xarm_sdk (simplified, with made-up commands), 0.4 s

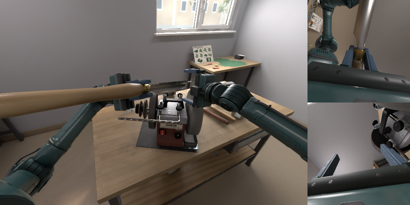R 622 31 409, 73 65 -23, -24 -7 -97, 110. L 413 133 482, -19 -92 35, 40 26 88, 26. Base. Head 16 32. Camera 115 25 637, 81 24 -54, 28 -96 0
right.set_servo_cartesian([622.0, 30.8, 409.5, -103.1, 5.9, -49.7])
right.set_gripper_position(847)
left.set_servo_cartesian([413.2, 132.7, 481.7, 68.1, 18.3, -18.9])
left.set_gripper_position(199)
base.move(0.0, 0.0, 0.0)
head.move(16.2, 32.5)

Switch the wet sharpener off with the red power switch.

right.set_servo_cartesian([621.7, 30.7, 409.7, -103.1, 5.9, -49.7])
left.set_servo_cartesian([412.8, 132.4, 482.8, 68.1, 18.3, -19.0])
left.set_gripper_position(0)
